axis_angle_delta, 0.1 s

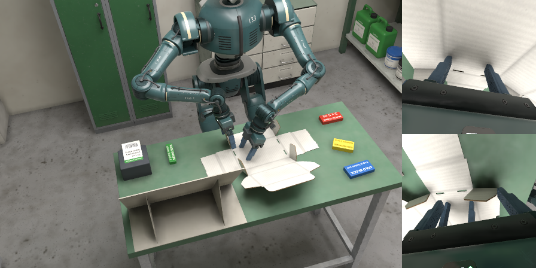R 414 -145 887, 20 14 -97, -98 -3 -20, 110. L 465 -87 838, 1 -39 -92, 100 4 0, 68. Base. Camera 1575 -505 2122, -70 15 -70, 26 96 -6

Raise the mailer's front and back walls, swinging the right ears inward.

right position: 2.3 0.0 1.4; rotation: -0.01 -0.97 -0.23 1.1
left position: -0.2 0.0 -1.3; rotation: 0.44 0.82 -0.36 1.0; gripper: 6.8
base: 0.0 0.0 0.0
